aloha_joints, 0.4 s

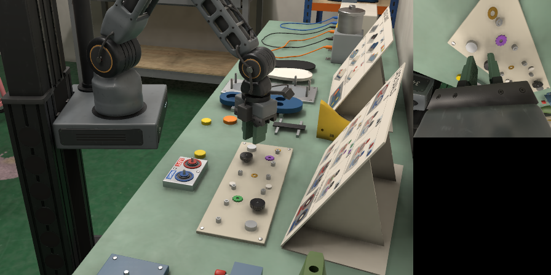R joints 27 27 111 0 42 -70, 438 -195 914, 0 0 -100, 68 -73 0, 23. Torso joints 502. Base. Camera 344 -1276 1469, -2 89 -46, 100 2 -1
[0.476, 0.471, 1.941, 0.000, 0.732, -1.223, 0.25, 0.502, 0.000, 0.000, 0.000]

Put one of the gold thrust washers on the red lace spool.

[0.363, 0.598, 1.764, -0.001, 0.775, -1.525, 0.25, 0.502, 0.000, 0.000, 0.000]
